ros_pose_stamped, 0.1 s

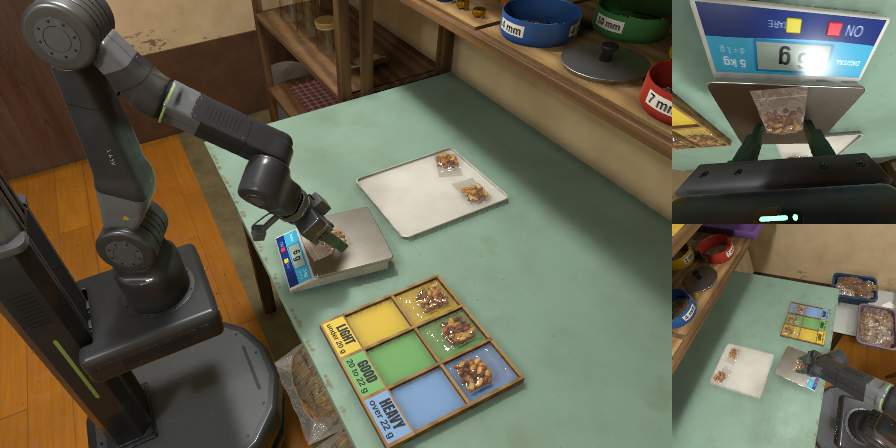R 436 -182 60, 56 0 -83, 0 100 0, 57. Base. Camera 161 -865 781, 28 68 -68, 90 -42 -5
pose: {position: {x: 0.4362, y: -0.1816, z: 0.0601}, orientation: {x: -0.002, y: 0.956, z: -0.001, w: 0.293}}
gripper: {position: 0.0571}
base: {forward: 0.0000, left: 0.0000, turn_left: 0.000}

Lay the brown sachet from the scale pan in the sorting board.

pose: {position: {x: 0.4365, y: -0.1832, z: 0.0624}, orientation: {x: -0.002, y: 0.956, z: -0.001, w: 0.293}}
gripper: {position: 0.0542}
base: {forward: 0.0000, left: 0.0001, turn_left: 0.000}
